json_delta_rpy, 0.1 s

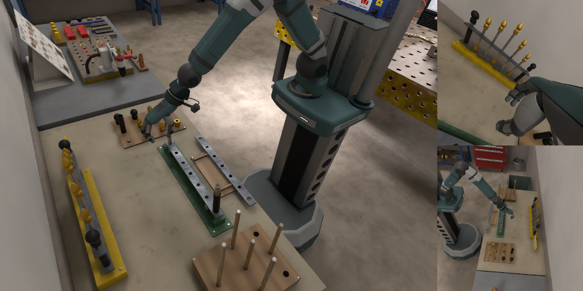R 626 -104 188, 0 1 -100, 98 -21 0, 43, tips 15 18 124, 24 75 125, 6 76 125. Base. Camera 881 586 837, -43 -59 -69, -83 55 5

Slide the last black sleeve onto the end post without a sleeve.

{"arm": {"position": {"x": 4.9, "y": -23.4, "z": -4.7}, "rotation": {"roll": 0.3, "pitch": -0.2, "yaw": -2.0}, "grip": 0.45}}
